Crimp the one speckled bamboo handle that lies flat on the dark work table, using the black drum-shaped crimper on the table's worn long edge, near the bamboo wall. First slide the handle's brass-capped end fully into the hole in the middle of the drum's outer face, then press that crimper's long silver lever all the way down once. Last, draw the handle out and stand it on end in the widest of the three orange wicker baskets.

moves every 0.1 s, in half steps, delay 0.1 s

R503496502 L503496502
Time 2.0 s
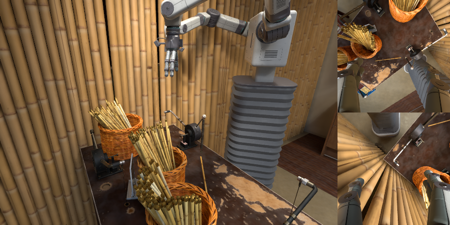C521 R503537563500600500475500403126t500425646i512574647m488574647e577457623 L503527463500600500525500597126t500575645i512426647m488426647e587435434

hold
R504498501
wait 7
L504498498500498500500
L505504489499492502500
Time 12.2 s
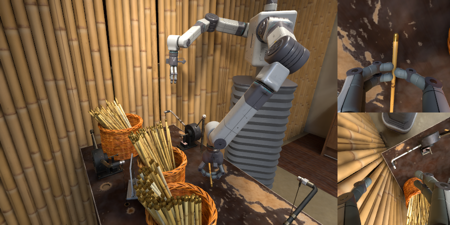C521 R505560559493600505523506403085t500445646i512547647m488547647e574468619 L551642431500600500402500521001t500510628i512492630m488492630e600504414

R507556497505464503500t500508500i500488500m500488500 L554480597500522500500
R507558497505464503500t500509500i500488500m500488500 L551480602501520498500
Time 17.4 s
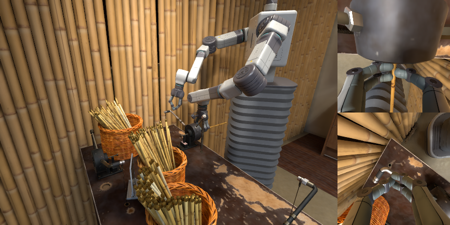C521 R507606557479598508591522465000t500494644i512502646m488502646e575503618 L550632519500600500450500586001t500510628i512492630m488492630e582534440

R496518495500498500500e509530484 L500496500t500484489i500515490m500515490
R496530499e513544485
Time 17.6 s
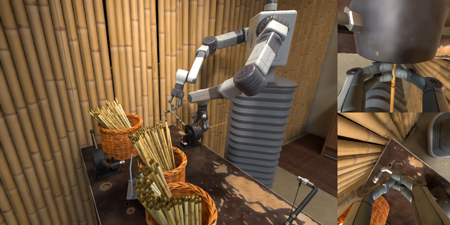C521 R507608557479598508591522465000t500494644i512502646m488502646e576505616 L550631519500600500450500586001t500510628i512492630m488492630e582534440

R497540505
R499542509
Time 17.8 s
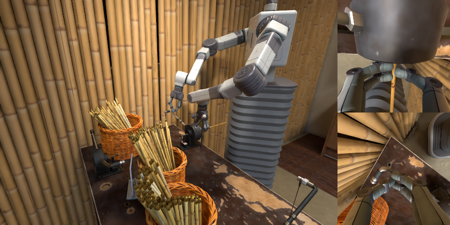C521 R506611557480598508591522466000t500494644i512502646m488502646e577510615 L550631519500600500450500586001t500510628i512492630m488492630e582534440

R500542507t500506498i500495498m500495498
R500538507t500518490i500486492m500486492
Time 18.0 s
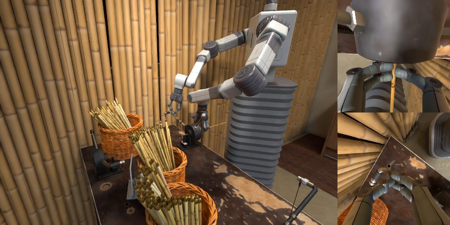C521 R506616558479598508591522466000t500494644i512502646m488502646e579513613 L550631519500600500450500586001t500510628i512492630m488492630e582534440

R501534506t500527482i500478487m500478487
R502528504e515532486 L499498502
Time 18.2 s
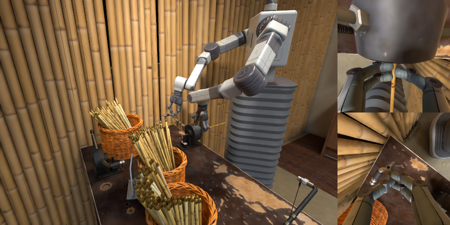C521 R505619558479598508591522466000t500497643i512501645m488501645e580516611 L550631519500600500450500586001t500510628i512492630m488492630e582534440

R502524504t500525483i500479487m500479487e516534487
R500522503
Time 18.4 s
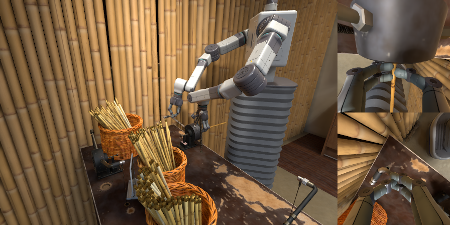C521 R506622558479598508591522466000t500499642i512500644m488499645e581519610 L550632519500600500450500586001t500510628i512492630m488492630e582534440

R500524503t500523484i500480488
R504528501
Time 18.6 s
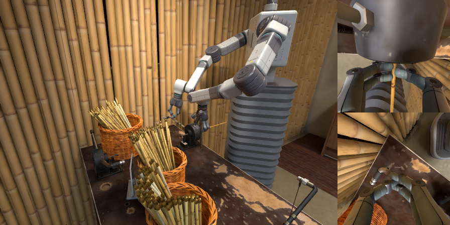C521 R505623558479597508591522466000t500501641i512498643m488498644e582520609 L550631519500600500450500586001t500510628i512492630m488492630e582534440

R506530499
R507532500m500482489
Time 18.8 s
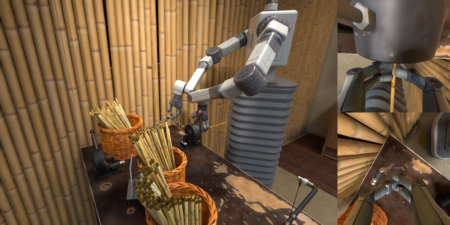C521 R505624559479597508591523466000t500502640i512498643m488498644e583521607 L550631519500600500450500586001t500510628i512492630m488492630e582534440

R508534499t500520486
R508536499
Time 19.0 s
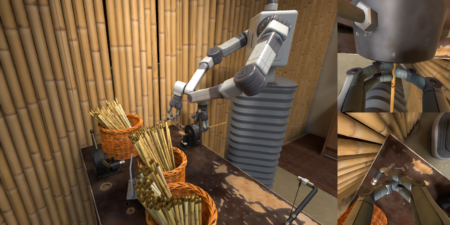C521 R505626559479597508591523466000t500502640i512498643m488498643e584523605 L550631519500600500450500586001t500510628i512492630m488492630e582534441

R510536497
R512528496 L500496500
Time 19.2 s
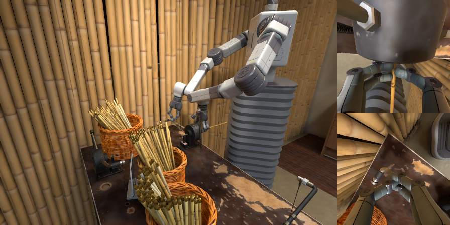C521 R504628559479597508591523466000t500503639i512497643m488497643e585524603 L550631519500600500450500586001t500510628i512492630m488492630e582534440

R512526496t500518488
Ri500484490
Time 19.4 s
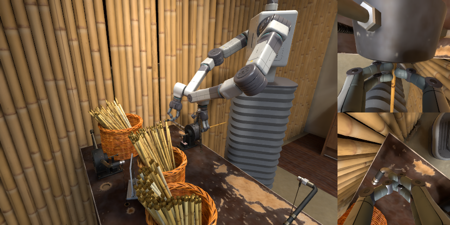C521 R504627559478597509591524466000t500503638i512496642m488496643e585524603 L550631519500600500450500586001t500510629i512492630m488492630e582534440

Rm500484490
hold
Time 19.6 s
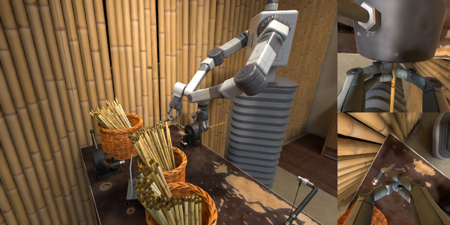C521 R504628559478597508591523466000t500503638i512496642m488496642e585524603 L550631519500600500450500586001t500510629i512492630m488492630e582534440

Ri500485491
Rt500517489m500485491
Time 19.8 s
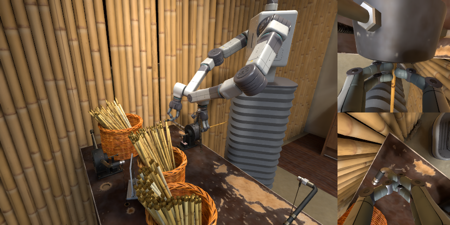C521 R504628559478597509591523466000t500504638i512495642m488495642e585524603 L550631519500600500450500586001t500510629i512492630m488492630e582534440

Rt500516489i500487492m500486492
hold
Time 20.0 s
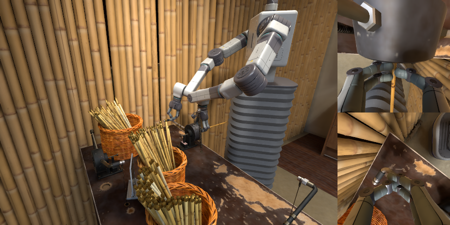C521 R504628559478597508591523466000t500504638i512494641m488494642e585524603 L550631519500600500450500586001t500510629i512492630m488492630e582534440

Ri500488493m500488493
R519512494t500499502i500503502m500503502
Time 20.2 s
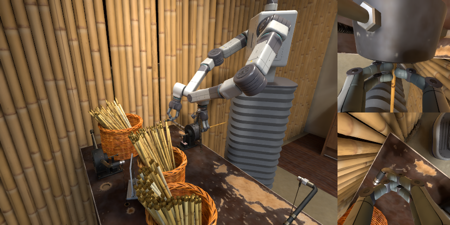C521 R503628559478597508591523466000t500502637i512494641m488494642e585524603 L550631519500600500450500586001t500510629i512492630m488492630e582534440

R518498495t500490507i500512506m500512506
R514474498t500519489i500488493m500488492
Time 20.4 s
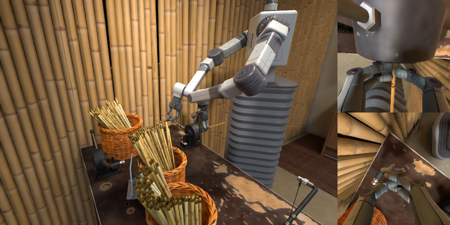C521 R504627559479597508591523466000t500501639i512495642m488495643e584523605 L550631519500600500450500586001t500510629i512492630m488492630e582534440

R511456498t500519487m500488491 L502498501
R510444497t500491505i500510505m500511505e477460540 L511498505
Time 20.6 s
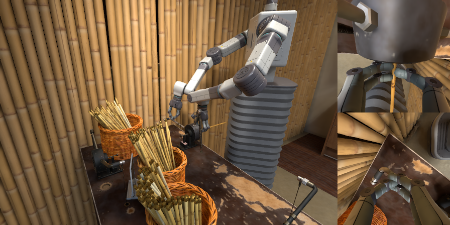C521 R505621558479597508591522466000t500504639i512495642m488495642e582520610 L550631519500600500450500586001t500510629i512492630m488492630e582534440

R510440497t500497502i500504502m500504502 L521498512
R507434497t500518487i500487492m500487492 L529498521500496500500
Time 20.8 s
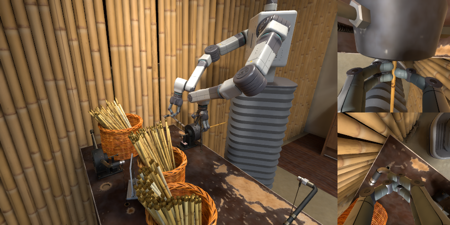C521 R506616557479597508591522466000t500502640i512495642m488496643e579515614 L551632520500600500450500586001t500510629i512492630m488492630e582535440

R509434501501500498500t500510494i500495497m500495497 L530494526500490500500
R516440512506500487500t500491505i500509504m500508504 L530488531500490503500
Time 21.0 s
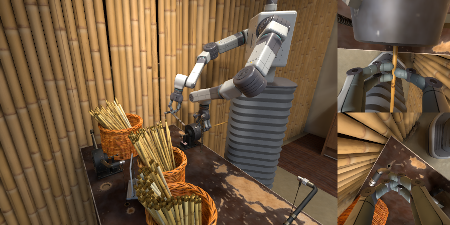C521 R506608557480598509592522466000t500505640i512497643m488497643e578512617 L555631523500600500446500584001t500510629i512492630m488492630e583536441

R524450525512500476500m500509504 L522476535500494507500
R528462530517500473500t500474510i500525509m500525509 L506450541501498516500
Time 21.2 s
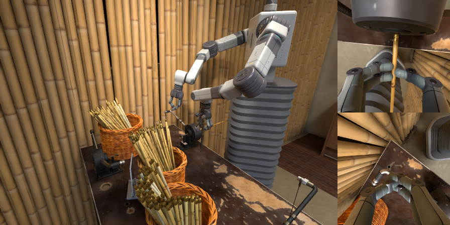C521 R509605560487598512593516467000t500503641i512499644m488498644e577509618 L557629526498600500445499583001t500510629i512492630m488492630e583537442

R526476528517500473500t500449512i500545510m500546510 L487426542503502527500
R521486519512500479500t500433508i500568504m500568504 L474416533504508532500
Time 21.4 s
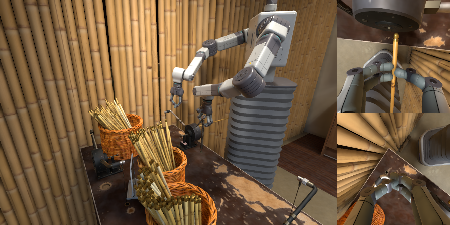C521 R511602563497598518594509467012t500486649i512515651m488515651e576508616 L555622531488599501445493583001t500510629i512492630m488492630e582536442

R515490513506500487500t500441498i500559496m500559496 L463418518503510534500
R510494507t500464492 L451424500503514534500
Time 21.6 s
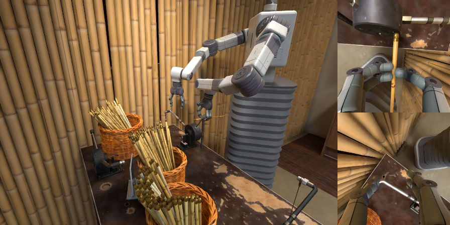C521 R513602564502598521594505468099t500442651i512558652m488558652e576508614 L551613533476597503450485585001t500510629i512492630m488492630e581534441

Rt500483494 L440430485503516534500
L433438467504518532500
